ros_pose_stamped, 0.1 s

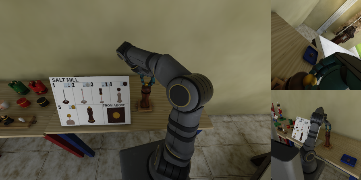R 427 -22 1019, 1 0 -100, -39 -92 -1, 18, tips 12 23 104, 20 54 106, 5 53 105. Base. Camera 17 140 1445, 65 -16 -74, -23 -97 0
pose: {position: {x: 0.4267, y: -0.0224, z: 1.0192}, orientation: {x: -0.980, y: 0.200, z: -0.004, w: 0.003}}
gripper: {position: 0.0180}
thumb: {thumb_x: 0.0116, thumb_y: 0.0231, thumb_z: 0.1044}
index: {index_x: 0.0200, index_y: 0.0543, index_z: 0.1057}
middle: {middle_x: 0.0049, middle_y: 0.0530, middle_z: 0.1050}
base: {forward: 0.0000, left: 0.0000, turn_left: 0.000}

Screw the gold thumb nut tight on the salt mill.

pose: {position: {x: 0.4263, y: -0.0232, z: 1.0191}, orientation: {x: -0.965, y: 0.261, z: 0.000, w: -0.001}}
gripper: {position: 0.0192}
thumb: {thumb_x: 0.0115, thumb_y: 0.0220, thumb_z: 0.1044}
index: {index_x: 0.0200, index_y: 0.0553, index_z: 0.1057}
middle: {middle_x: 0.0049, middle_y: 0.0540, middle_z: 0.1050}
base: {forward: 0.0002, left: -0.0002, turn_left: 0.000}
